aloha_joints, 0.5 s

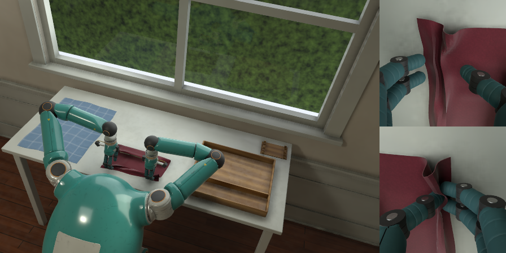R joints 125 64 -67 134 104 -92 -80, 369 -95 18, -1 1 -100, -100 0 1, 0, tips 0 -7 146, 12 5 147, -12 5 147. L joints 143 72 -88 134 -70 81 90, 374 120 28, -1 0 -100, 100 -1 -1, 41, tips 0 29 145, 12 -28 147, -12 -28 147. Torso joints 235. Base. Camera -709 -501 1403, 73 16 -67, 28 -96 8
[2.502, 1.250, -1.529, 2.344, -1.220, 1.411, 1.574, 0.32, 0.000, 0.029, 0.145, 0.012, -0.028, 0.147, -0.012, -0.028, 0.147, 2.189, 1.110, -1.172, 2.337, 1.822, -1.606, -1.399, 0.00, 0.000, -0.007, 0.146, 0.012, 0.005, 0.147, -0.012, 0.005, 0.147, 0.235, 0.000, 0.000, 0.000]

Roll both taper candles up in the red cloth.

[2.483, 1.214, -1.538, 2.341, -1.249, 1.393, 1.602, 0.32, 0.000, 0.029, 0.145, 0.012, -0.029, 0.147, -0.012, -0.029, 0.147, 2.186, 1.109, -1.175, 2.337, 1.820, -1.605, -1.399, 0.00, 0.000, 0.007, 0.139, 0.012, -0.004, 0.142, -0.012, -0.006, 0.142, 0.234, 0.000, 0.000, 0.000]
